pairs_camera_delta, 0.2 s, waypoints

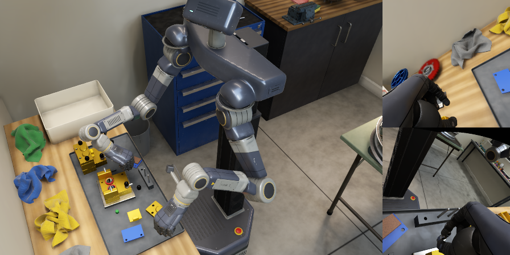R -277 171 1507, 6 72 70, 98 11 -19, 1, tips 15 36 124, 16 59 126, 6 45 63, -10 43 56, -22 42 51. L -84 342 1181, 0 71 70, 78 -44 45, 12, tips 15 -28 124, 15 -66 126, 6 -43 74, -10 -40 66, -22 -39 60. Base. Camera 1272, 0 -71 -71

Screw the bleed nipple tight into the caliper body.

R: position x=-12 y=+5 z=-4 rotation rx=+0.2 ry=-23.4 rz=-23.4 grip=-1 thumb thumb_x=+1 thumb_y=+10 thumb_z=-3 index index_x=+1 index_y=-10 index_z=-3 middle middle_x=+0 middle_y=+0 middle_z=+0 ring ring_x=+0 ring_y=+0 ring_z=+0 little little_x=+1 little_y=-2 little_z=+1 | L: position x=+0 y=+1 z=+0 rotation rx=+0.4 ry=+0.0 rz=+0.3 grip=+1 thumb thumb_x=+0 thumb_y=+0 thumb_z=+0 index index_x=+0 index_y=+0 index_z=+0 middle middle_x=+0 middle_y=-1 middle_z=+0 ring ring_x=+0 ring_y=+0 ring_z=+0 little little_x=+0 little_y=+0 little_z=+0 | base forward=+0 left=+0 turn_left=+0.0
